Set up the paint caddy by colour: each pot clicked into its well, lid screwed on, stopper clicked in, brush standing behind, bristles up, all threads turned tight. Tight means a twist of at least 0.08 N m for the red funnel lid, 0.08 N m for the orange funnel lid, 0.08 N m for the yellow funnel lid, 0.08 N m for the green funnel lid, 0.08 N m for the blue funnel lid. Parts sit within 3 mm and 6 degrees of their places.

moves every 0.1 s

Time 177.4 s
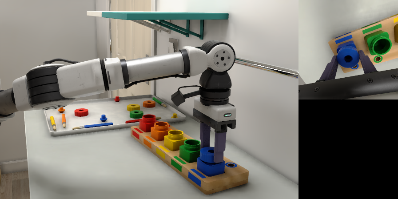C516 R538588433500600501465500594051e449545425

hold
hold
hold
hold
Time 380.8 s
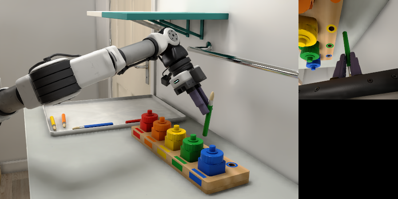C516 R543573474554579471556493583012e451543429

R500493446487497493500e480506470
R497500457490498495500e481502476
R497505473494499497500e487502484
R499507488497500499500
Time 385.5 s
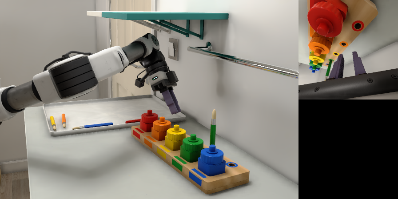C516 R521583503537586464535523591023e458543442

R478521542500485532500e519512537
R478519540501483532500e514505538
R477515539503482532500e510500538
R476511540505482532500e509501540
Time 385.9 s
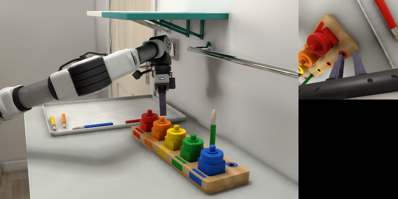C516 R511591520501596471498529596023e464546458

R475507540507482532500e508503541
R475504541509483531500e507507541
R475500539510484527500e503503538
R478499534510487523500e499496535
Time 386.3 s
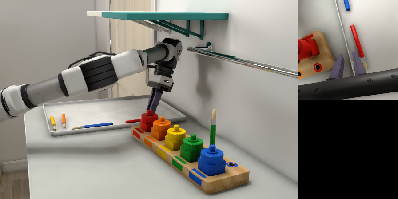C516 R501592537467592478465509593023e466547476

R485499523507491516500e497495525
R492501512504495508500e499498513
R496502504502498503500
R499501501
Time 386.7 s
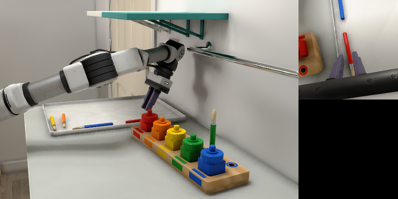C516 R497592542457588481458500591023e466546482

hold
hold
R499505500499500500504
R499511499499500500506
R499518499
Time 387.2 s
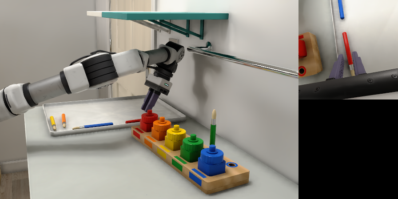C516 R497595542457588480458500591027e466547482

R500521499
R500518500
R500512500
R500506500
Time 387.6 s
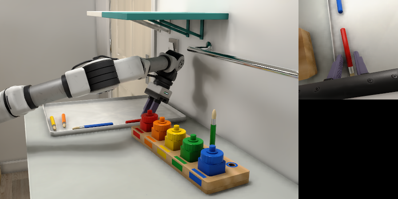C516 R497602542457588480458500591029e467551481

hold
hold
R500500500500500500479
hold
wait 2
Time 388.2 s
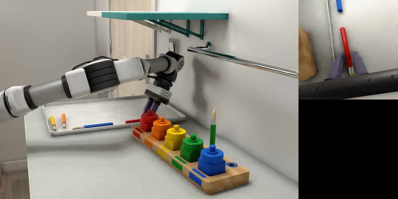C516 R497602542457588480458500591020e467551481

hold
hold
hold
hold
R500500500500500500495
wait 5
R501495499500500498500
R501489498499501496500
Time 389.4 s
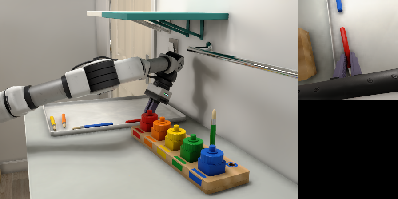C516 R497602542458588480458501591012e467550481

R503482495497504489500
R506478492496506482500
R509476488495508475500
R511476485495509471500e485468475
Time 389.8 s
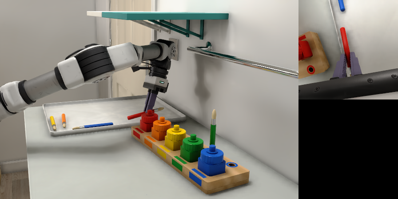C516 R499593538479595478467515593012e463539475

R511476484496510470500e489481472
R512476484497510469500e493493471
R513477483499510469500e494498471
R513477481500510469500e494499471
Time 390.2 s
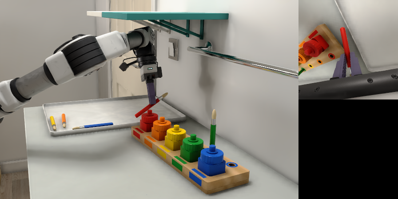C516 R505583532520595475492527596012e459534463

R513479479501509469500e493499471
R513481478502509468500e494503471
R514486475503508468500e492503470
R514491474504507469500e493508469
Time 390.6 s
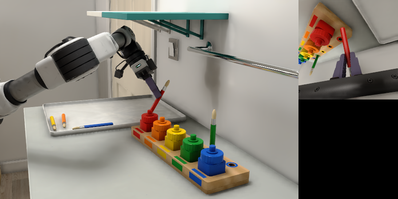C516 R510575522557577473517521596012e457535450

R513496475505506470500e495514470
R512501477506505472500e495513474
R509503482505504478500
R505503489503502486500
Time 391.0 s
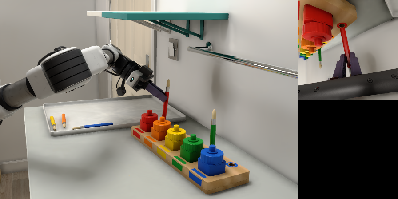C516 R515574512581552473530503595012e454539439

R502502495501501493500
R501501498
R500500500500500500500
hold
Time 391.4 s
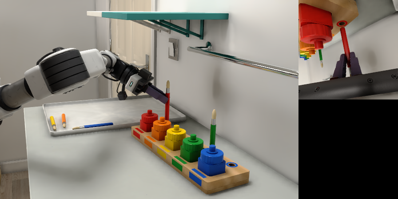C516 R516574511584547473531500595012e454539438

hold
R501502500
R501504500
R500507500
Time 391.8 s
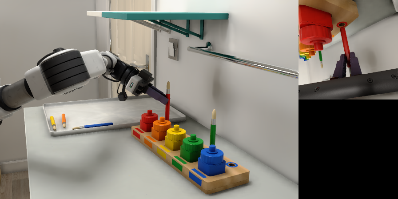C516 R516575511584547473531500595012e454539438

R500509500
R500510500
R500511500
R500511500
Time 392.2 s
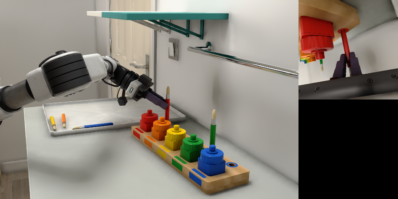C516 R516580512584547473531500595012e455541438

R500510500
R500508500
R500505500
R500503500
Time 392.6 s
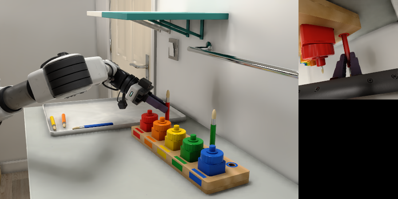C516 R516582512584547473531500595012e455542438

hold
hold
R501502500
R501500500500500501515
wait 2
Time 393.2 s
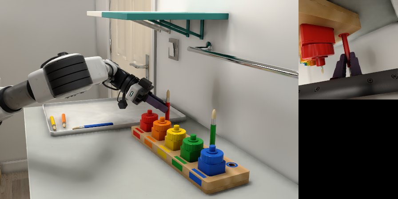C516 R516582512584547473531500595012e455542438

hold
hold
hold
hold
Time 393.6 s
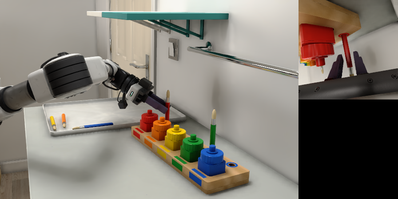C516 R516582512584547473531500595027e455542438

hold
hold
R495496503502500500500
R488491507504501502500
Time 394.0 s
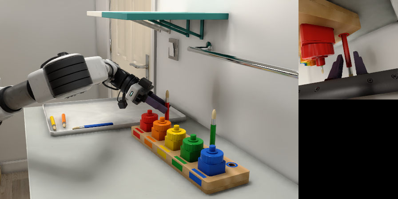C516 R516582512584548473531499595027e455542438

R476486516509502506500e503502504
R465483526515502509500e507507508
R456484535521504513500e510508513
R451486539524506515500e508499518
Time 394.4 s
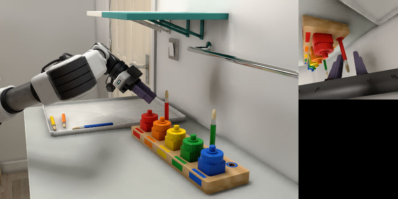C516 R502575521576563482535484592027e458544442

R448489541525507517500e506494521
R447492542524508518503
R447496543524509519500e509501524
R446500543523509520500e505496521
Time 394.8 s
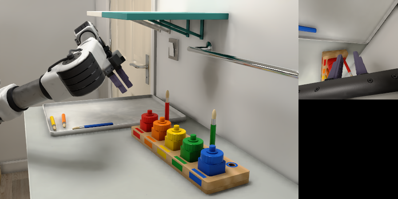C516 R480572539556583501551465578027e461543451

R445503543522510520500
R445506543521510521500
R445511543521510522500
R446515543520510523500
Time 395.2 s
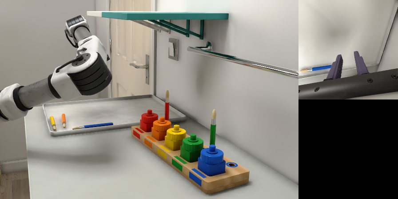C516 R457574556531592522572462558030e464545460

R446518542519510524500
R447521541518510525500
R448524540517510525500
R450526538516510525500e510542520
